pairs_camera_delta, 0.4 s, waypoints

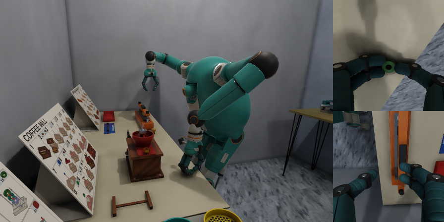R -121 -161 1436, -3 97 24, -96 4 -29, 38, tips 0 -28 145, 12 27 146, -12 27 146. L 105 258 816, -6 98 21, 78 -9 62, 14, tips 0 18 128, 12 -13 130, -12 -13 131. Base. Camera 442, 2 -97 -24

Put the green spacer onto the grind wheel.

R: position x=+0 y=+0 z=+0 grip=+1 thumb thumb_x=+0 thumb_y=+1 thumb_z=+0 index index_x=+0 index_y=+0 index_z=+0 middle middle_x=+0 middle_y=+0 middle_z=+0 | L: position x=-15 y=-43 z=-8 grip=-14 thumb thumb_x=+0 thumb_y=-5 thumb_z=-1 index index_x=+0 index_y=+4 index_z=-1 middle middle_x=+0 middle_y=+5 middle_z=-2
